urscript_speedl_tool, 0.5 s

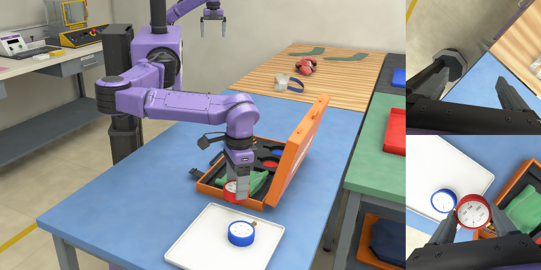R 88 540 781, 0 100 -2, -23 2 97, 66. L 50 351 1834, 0 100 0, 100 0 3, 94. Base. Camera 643, 0 45 90, 100 0 0

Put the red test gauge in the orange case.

speedl(in_tool([-0.204, 0.156, -0.001, -0.01, 0.00, -1.55]), a=5) # right
rq_move(103) # right
speedl(in_tool([0.000, 0.000, 0.000, 0.00, 0.00, 0.00]), a=5) # left
rq_move(0) # left
set_base([0.000, 0.000, 0.000])
